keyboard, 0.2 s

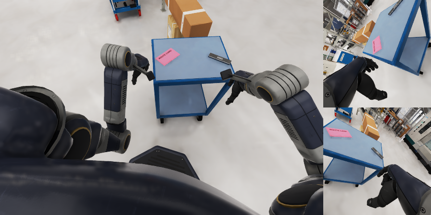R 269 447 286, -4 100 1, 30 1 95, 51, tips 15 1 124, 15 90 124, 6 44 74, -10 40 66, -22 39 59. L -101 488 405, -19 98 7, -47 -3 -88, 76, tips 15 -1 124, 21 -91 126, 4 -93 125, -12 -93 122, -28 -95 107. Camera 1198, 0 90 44, 100 0 0

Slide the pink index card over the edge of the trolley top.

R> a26 f7 w39 i1 j2 x15 thumb 0 8 -12 index 1 -9 -13 L> d13 f6 s3 i2 e10 j10 x22 thumb 0 -8 0 index 0 8 0 middle 0 8 0 ring 0 8 0 little 0 8 1
